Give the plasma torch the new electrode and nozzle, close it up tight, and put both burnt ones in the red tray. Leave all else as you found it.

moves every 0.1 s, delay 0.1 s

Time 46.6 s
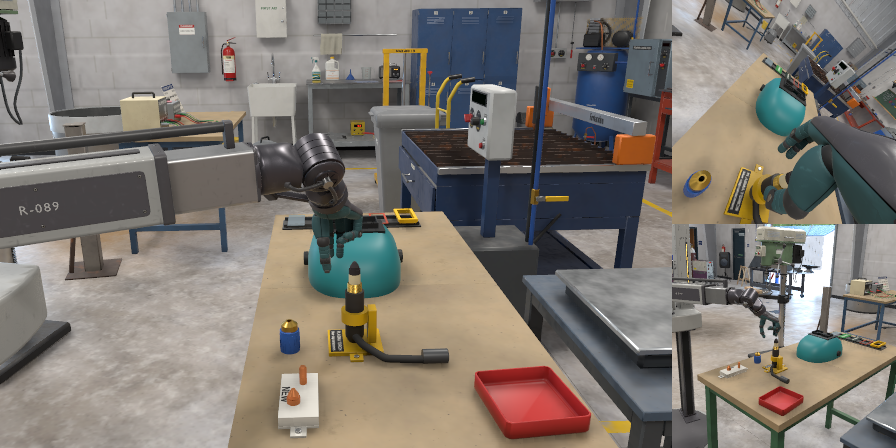C517 R499591499504600503524496597049t515516622i524579623m506579623r492531577l482533569e470544460

R522492503501508499500
R514503501501506499500
R507510500501504499500
R503509499
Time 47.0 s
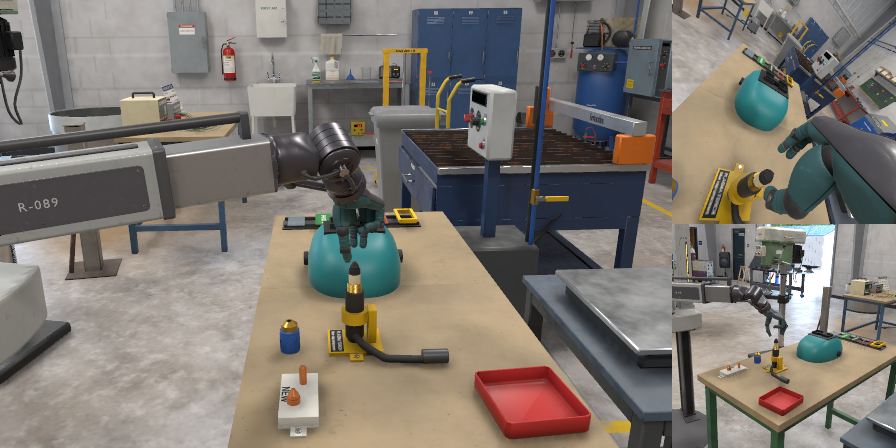C517 R507589500505600504534494594049t515516622i524579623m506579623r492531578l482533570e475541462

R501504499
R501501499
R500501499
hold
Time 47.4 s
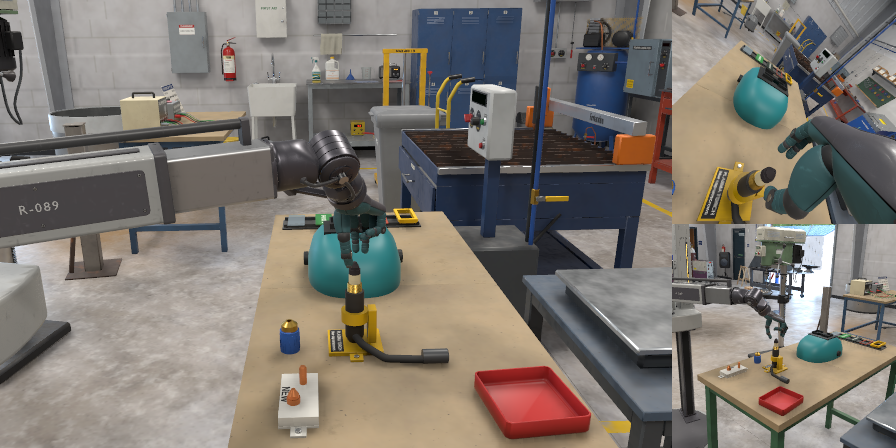C517 R507591500506600504535494593049t515516622i524579623m506579623r492531578l482533570e475543462

hold
hold
R500505498t500503500i500497500m500496500
R500511496t500507500i500493500m500492500
R500514497t500510500i500490500m500490500
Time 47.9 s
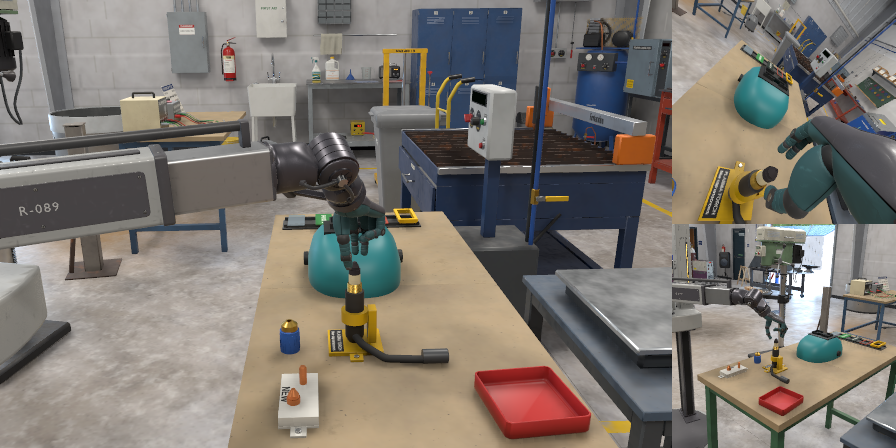C517 R507593500506600504535494593045t515517622i524577623m506577623r492531578l482533570e475544461

R500513498t500509500i500495500m500494500
R500508499t500503500i500496500m500496500
Ri500499500m500499500
Rt500504499i500497500m500496499l501500500
